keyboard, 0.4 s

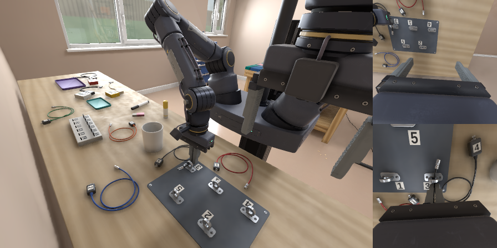R 46 399 437, 0 100 0, -76 0 65, 2. L 149 134 188, 0 100 0, 69 0 -72, 110. Base. Camera 426, 3 51 86, 100 -5 0

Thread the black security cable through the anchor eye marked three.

R> a3 f1 s6 e4 z33
